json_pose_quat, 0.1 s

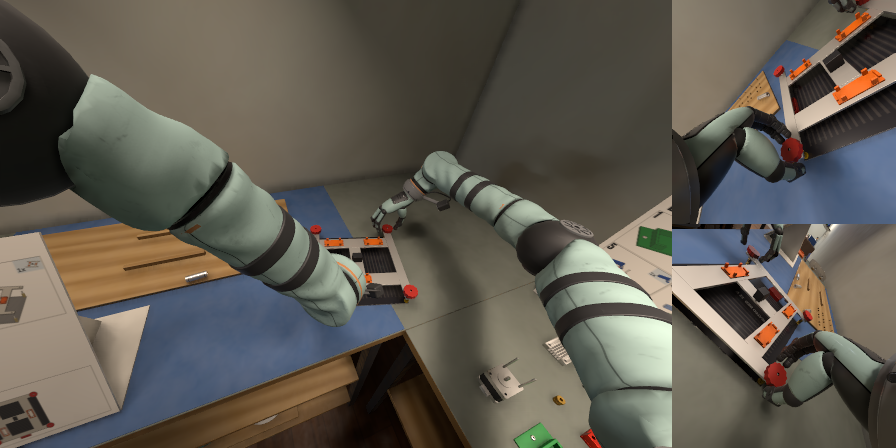R 629 -285 47, 0 1 -100, 11 99 1, 39, tips 13 14 104, 20 65 105, 6 65 105. L 446 -52 48, 0 0 -100, -98 -22 0, 39, tips 13 -14 104, 20 -65 105, 5 -65 105. Base. Head -12 30. Camera 191 -21 483, 72 -18 -66, -20 -98 4
{"right": {"position": [0.629, -0.285, 0.047], "rotation": [0.001, -0.055, -0.998, -0.004], "gripper": 0.039, "thumb": [0.013, 0.014, 0.104], "index": [0.020, 0.065, 0.105], "middle": [0.006, 0.065, 0.105]}, "left": {"position": [0.446, -0.052, 0.048], "rotation": [0.001, 0.780, -0.626, 0.000], "gripper": 0.039, "thumb": [0.013, -0.014, 0.104], "index": [0.020, -0.065, 0.105], "middle": [0.005, -0.065, 0.105]}, "base": [0.000, 0.000, 0.000], "head": [-0.211, 0.523]}

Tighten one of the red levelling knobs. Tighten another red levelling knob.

{"right": {"rotation": [0.001, -0.056, -0.998, -0.003], "gripper": 0.038, "middle": [0.005, 0.065, 0.105]}, "left": {"position": [0.447, -0.051, 0.048], "rotation": [0.002, 0.779, -0.627, 0.000], "thumb": [0.013, -0.013, 0.104], "index": [0.021, -0.065, 0.105]}}
